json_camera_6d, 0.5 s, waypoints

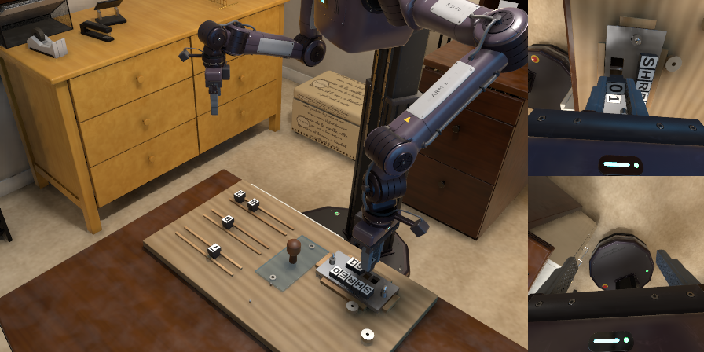R -146 -228 1582, -1 80 60, -1 -60 80, 110. L 228 181 1117, -1 80 60, -68 43 -59, 25. Base. Camera 1656, 1 -80 -60
{"right": {"position": [-0.146, -0.228, 1.582], "rotation": [-1.000, -0.001, -0.013, -0.009, -0.597, 0.802], "gripper": 0.110}, "left": {"position": [0.228, 0.181, 1.117], "rotation": [0.732, 0.411, -0.544, -0.682, 0.434, -0.589], "gripper": 0.025}, "base": [0.000, 0.000, 0.000]}

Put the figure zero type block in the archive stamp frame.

{"right": {"position": [-0.146, -0.228, 1.582], "rotation": [-1.000, -0.001, -0.012, -0.009, -0.597, 0.802], "gripper": 0.110}, "left": {"position": [0.229, 0.190, 1.124], "rotation": [0.727, 0.414, -0.547, -0.686, 0.428, -0.588], "gripper": 0.019}, "base": [0.000, 0.000, 0.000]}
